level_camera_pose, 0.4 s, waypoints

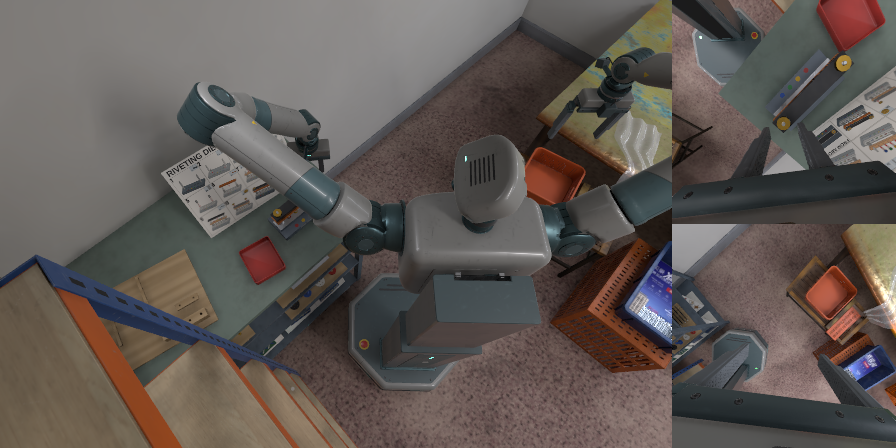R 712 940 730, 0 100 0, 100 0 -3, 128. L -110 1081 683, 0 100 0, -100 0 -9, 50. Base. Camera 1253, -3 91 42, 100 3 0
R678735433500600500600500497128 L472770421500600500400500491050 B500500500

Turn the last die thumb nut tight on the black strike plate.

L473759420500600500400500491050
